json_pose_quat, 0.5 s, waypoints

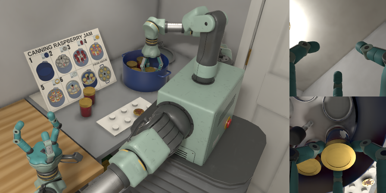R 453 -445 106, -4 3 -100, -75 66 5, 52, tips 0 -32 146, 29 17 146, -31 18 146. L 301 390 394, 0 0 100, 11 -99 0, 72, tips 0 43 147, 38 -22 147, -39 -22 147. Base. Camera -213 763 926, 40 -71 -58, -85 -53 6
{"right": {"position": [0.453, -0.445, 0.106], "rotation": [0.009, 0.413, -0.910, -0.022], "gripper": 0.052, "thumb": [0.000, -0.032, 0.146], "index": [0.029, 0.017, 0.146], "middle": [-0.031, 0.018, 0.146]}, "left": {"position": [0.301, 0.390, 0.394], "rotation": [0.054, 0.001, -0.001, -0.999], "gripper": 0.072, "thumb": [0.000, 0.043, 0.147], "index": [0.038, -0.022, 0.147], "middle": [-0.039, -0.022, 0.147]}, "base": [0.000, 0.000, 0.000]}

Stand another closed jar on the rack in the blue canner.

{"right": {"position": [0.453, -0.445, 0.094], "gripper": 0.037, "thumb": [0.000, -0.016, 0.140], "index": [0.008, 0.004, 0.137], "middle": [-0.009, 0.005, 0.138]}, "left": {"position": [0.301, 0.391, 0.394], "middle": [-0.038, -0.022, 0.147]}, "base": [0.000, 0.000, -0.001]}
